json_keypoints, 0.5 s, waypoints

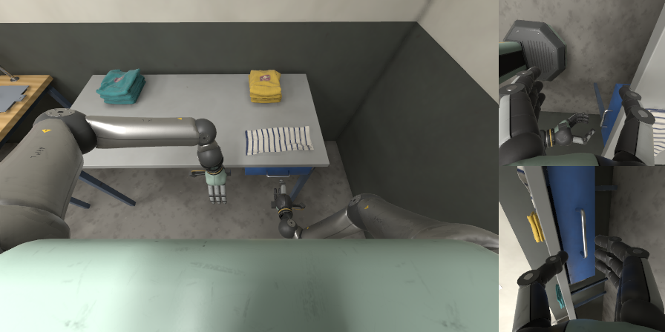R 477 -155 750, 92 -1 -38, -38 0 -92, 42, tips 0 -31 145, 23 28 147, 0 28 147, -23 29 147. L 426 122 885, -1 0 -100, 100 0 -1, 122, tips 0 70 145, 23 -69 147, 0 -69 147, -23 -69 147. Base. Head 0 60. Camera 121 0 1584, 49 0 -87, 0 -100 0
{"right": {"points": [365.9, -154.3, 796.1, 488.5, -155.3, 778.6, 465.0, -155.5, 721.8], "thumb": [0.0, -31.1, 145.0], "index": [23.0, 28.4, 146.8], "middle": [0.0, 28.1, 146.8], "ring": [-23.0, 28.9, 146.7]}, "left": {"points": [426.6, 122.0, 1005.1, 496.6, 122.4, 884.6, 354.8, 121.8, 885.6], "thumb": [0.0, 70.1, 145.2], "index": [23.0, -69.2, 147.0], "middle": [0.0, -69.5, 147.1], "ring": [-23.0, -69.1, 147.0]}, "base": [0.0, 0.0, 0.000], "head": [0.001, 1.050]}

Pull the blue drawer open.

{"right": {"points": [422.4, -157.1, 755.8, 544.8, -158.6, 743.0, 527.1, -158.6, 691.3], "thumb": [0.0, -27.0, 145.0], "index": [23.0, 25.7, 146.5], "middle": [0.0, 25.1, 146.8], "ring": [-23.0, 26.2, 146.5]}, "left": {"points": [426.3, 121.8, 1005.2, 496.6, 122.3, 884.8, 354.4, 121.6, 885.7], "thumb": [0.0, 70.7, 144.6], "index": [23.0, -69.1, 147.1], "middle": [0.0, -69.4, 147.2], "ring": [-23.0, -69.0, 147.0]}, "base": [-0.1, 0.0, 0.000], "head": [0.002, 1.047]}
